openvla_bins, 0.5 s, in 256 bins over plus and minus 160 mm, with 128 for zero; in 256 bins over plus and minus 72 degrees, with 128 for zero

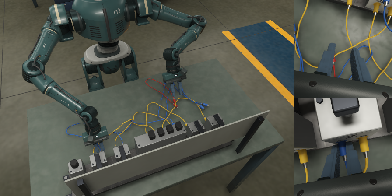R -218 260 1076, 18 90 40, -94 28 -22, 12. L 157 -24 1186, 19 90 38, -93 29 -21, 28. Base. Camera 1056, 0 -62 -78

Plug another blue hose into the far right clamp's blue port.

128 128 128 128 128 128 65 128 128 128 128 128 128 64 128 128 128
